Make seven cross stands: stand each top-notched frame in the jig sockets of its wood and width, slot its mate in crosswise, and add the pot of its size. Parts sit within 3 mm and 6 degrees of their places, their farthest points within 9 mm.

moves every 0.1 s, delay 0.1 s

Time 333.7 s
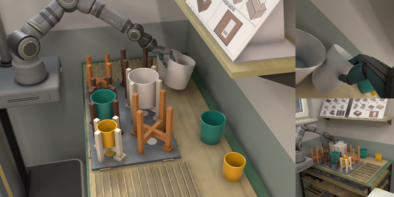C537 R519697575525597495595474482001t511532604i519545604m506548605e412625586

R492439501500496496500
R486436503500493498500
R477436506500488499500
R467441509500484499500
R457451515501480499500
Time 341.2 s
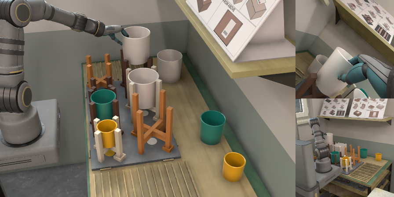C537 R469668568539590521589458517001t514532605i520546605m505546605e393601491

R500543498e496516526
R500538498
R501531499
R500522499
R500514499t502515494i499497499m500497498
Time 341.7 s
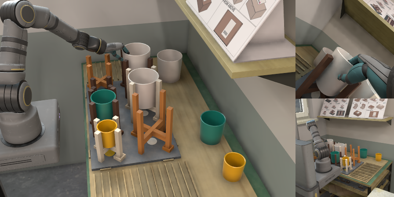C537 R469687568539590521589458517001t514532605i520546605m505546605e392608501

R500507499
hold
hold
hold
R500499499
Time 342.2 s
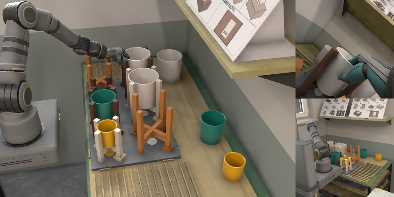C537 R469692568539590521589458517001t513532604i520547605m505546604e392610503

R500500499
R500502499
R500503500t501511496i500497499m500497499
Rt500504499i500499500m500499500
Rt500499500i500501500m500501500
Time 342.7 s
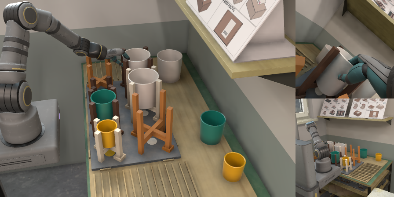C537 R469693568539590521589458517002t513532604i520547605m505546605e392610504

Rt500499500i500502500m500502500
R500500499500500500500t500499500i500502500m500502500
Rt500498500i500503500m500503500
Rt500494500i500506500m500506500
Rt500491500i500510500m500509500
Ri500507500
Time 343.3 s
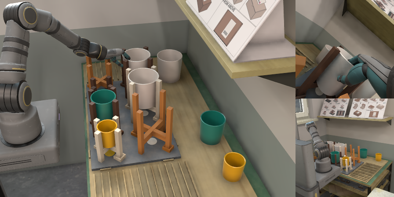C537 R469693568539590521589458517012t513527605i520552605m505551605e392611504

R501499499
hold
hold
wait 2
R499493499
R498484500
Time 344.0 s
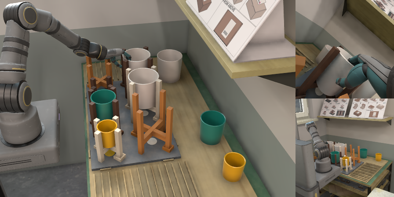C537 R469693568539590521589457517024t513521605i520558605m505557605e392611504

R498470500
R501460498
R510457490500501501500
R520461481499501502500
R533471470498502504500
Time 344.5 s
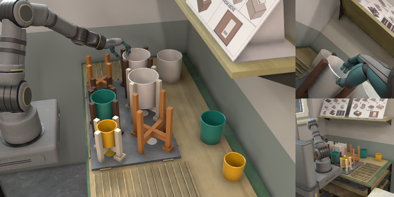C537 R470679567538590521589458516024t513521605i520558605m505557605e392605497

R542480462497503505500
R548489456497503505500
R549494454497503505500
R549498453497503505500
R549500453497504506500
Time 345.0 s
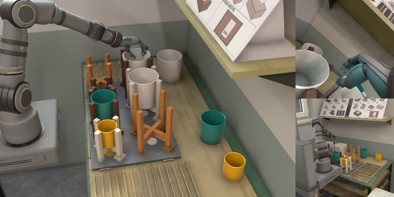C537 R488672549532593516593465514024t513521605i520558605m505557605e398601488

R550503454497504506500
R550504454497503505500
R550506454497503505500
R549507454497503505500
R549509454497503505500
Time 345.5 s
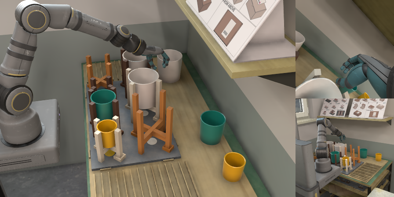C537 R510674528525596510596474511024t513521605i520558605m505557605e409603484

R549510454497503505500
R548513454497503505500
R548516454498503505500
R547521455498503505500
R545526457498503505500
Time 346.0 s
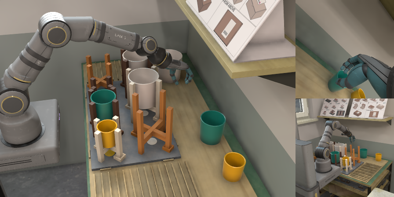C537 R531680508517598505598483507024t513521605i520558605m505557605e426610476

R541533461497503504500
R536539466497502504500
R527542474
R518540483499501501500
R509531491
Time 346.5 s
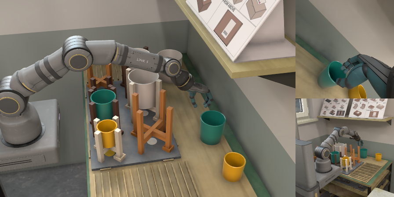C537 R546696493510599501599490504024t513521605i520558605m505557605e442626470

R504521496
R501511499500500500500
hold
hold
hold
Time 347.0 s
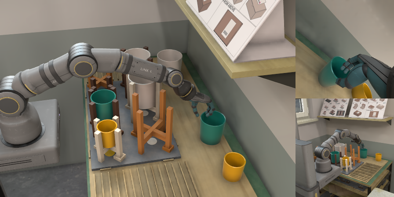C537 R548703491510599500599490504024t513521605i520558605m505557605e446632470

R500505499
R500513499
R500526499
R500535500
R500537500
R500532500
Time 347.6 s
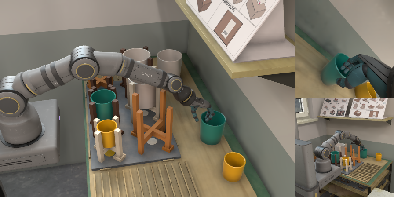C537 R548713491510599500599490504024t513521605i520558605m505557605e448638471

R500523500
R499516500
R499509500
hold
hold
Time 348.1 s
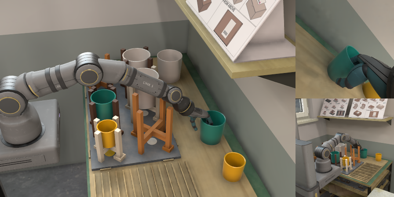C537 R548721491510599500599490503024t513521605i520558605m505557605e449642472

Rt500504500i500497500m500498500
Rt500506500i500495500m500496500
Rt500506500i500495500m500496500
Rt500506500i500495500m500496500
Rt500505500i500495500m500496500
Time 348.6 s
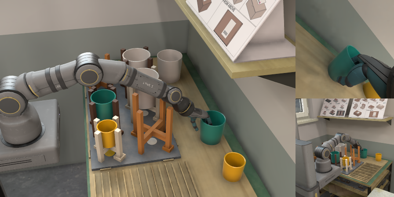C537 R548722491510599500599490503014t513526605i520553605m505554605e449642472

Rt500505500i500495500m500496500
Rt500506500i500495500m500496500
Rt500506500i500494500m500496500
Rt500506499m500496500
R500500499t500501499i499500499m500495500
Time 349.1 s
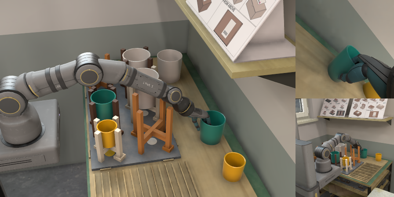C537 R548722491510599500599490503002t513533605i521547606m505548605e449642472

Rt500505499i499496499m500499500
Rt500510497i498494498m500498498
Rt501515495i499492497m499496497
Rt501512496i499493498m499496498
Rt501511496
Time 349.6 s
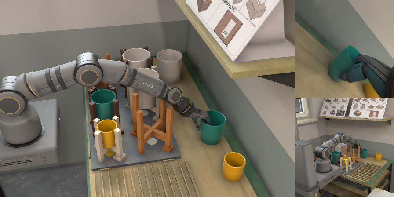C537 R548722491510599500599490503000t513534605i521546606m505547605e449642472

Ri498493498
Rm500496498
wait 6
R499495500500500498500
R499488500500500496500
R499476500500500492500
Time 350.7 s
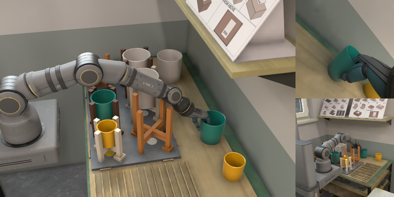C537 R548722491511599500599489503000t513534605i521547606m505547605e449642472

R498465500501500490500t501512496i498492497m500495498
R497451500501500487500
R497440500501500487500t503514495m500494497
R494433502500500490500t503515494m499493496
R490433505t504515494
